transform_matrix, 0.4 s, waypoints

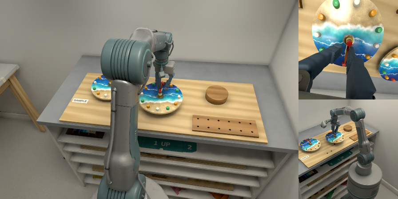R 556 -27 106, -1 3 -100, 6 100 3, 18. Base. Camera -201 -171 789, 68 19 -71, 21 -98 -5
matrix: -0.998 0.057 -0.009 0.556 0.057 0.998 0.035 -0.027 0.011 0.034 -0.999 0.106; gripper: 0.018
base: 0.000 0.000 0.000

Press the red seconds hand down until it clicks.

matrix: -1.000 0.023 -0.011 0.555 0.022 0.999 0.034 -0.026 0.012 0.034 -0.999 0.122
